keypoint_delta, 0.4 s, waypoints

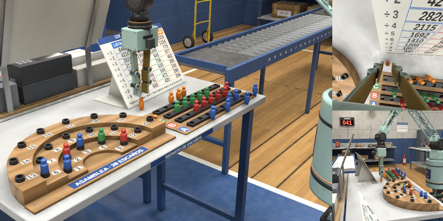R -97 556 1546, 0 100 0, 64 0 76, 34. Base. Camera 1487, 0 39 92, 100 0 0

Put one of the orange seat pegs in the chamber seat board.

R499545499501501501501500501
